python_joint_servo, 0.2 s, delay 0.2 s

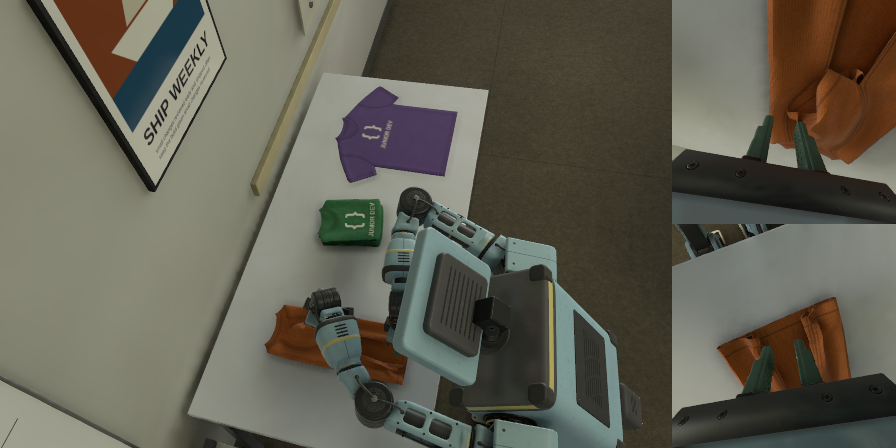R joints 137 30 -94 127 -85 73 -72, 389 -40 49, 2 22 -98, 20 96 22, 28. L joints 130 -5 -91 56 80 -72 54, 666 -101 58, 35 -18 -92, 19 97 -12, 28. Torso joints 246. Base. Camera 298 553 1638, 19 -52 -83, -98 -19 -10
right.servo_j([2.388, 0.525, -1.649, 2.219, -1.487, 1.273, -1.251])
right.gripper.move(0.028)
left.servo_j([2.269, -0.092, -1.582, 0.976, 1.398, -1.254, 0.940])
left.gripper.move(0.028)
torso.move(0.246)
base.move(0.000, 0.000, 0.000)

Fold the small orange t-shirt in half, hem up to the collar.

right.servo_j([2.422, 0.597, -1.641, 2.252, -1.438, 1.270, -1.057])
left.servo_j([2.296, 0.015, -1.558, 1.142, 1.452, -1.340, 0.805])
torso.move(0.248)
